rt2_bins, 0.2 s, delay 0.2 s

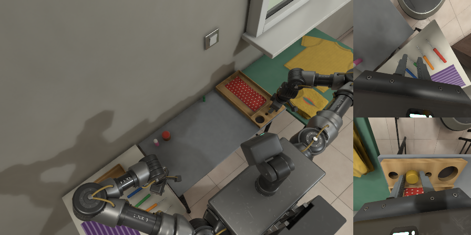R 356 -494 817, 19 5 -98, -23 97 0, 40. L 359 254 933, 0 0 -100, -59 81 0, 26. Base. Camera -7 277 2083, 46 -22 -86, -60 -79 -12

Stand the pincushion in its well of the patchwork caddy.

0 128 128 139 128 128 128 151 128 128 128 128 128 128 195 128 128 128
